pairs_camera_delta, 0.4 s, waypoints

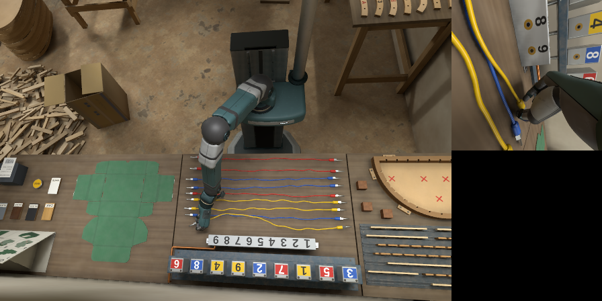R -136 353 1373, -48 43 77, 8 89 -45, 11, tips 14 29 124, 15 66 125, 7 43 74. Base. Camera 1388, -14 -37 -92

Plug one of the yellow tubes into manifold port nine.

position x=+5 y=-3 z=+1 rotation rx=-1.5 ry=-6.1 rz=-0.8 grip=+1 thumb thumb_x=+6 thumb_y=-1 thumb_z=+0 index index_x=+0 index_y=+0 index_z=+0 middle middle_x=+0 middle_y=+0 middle_z=+0 | base forward=+0 left=+0 turn_left=+0.0
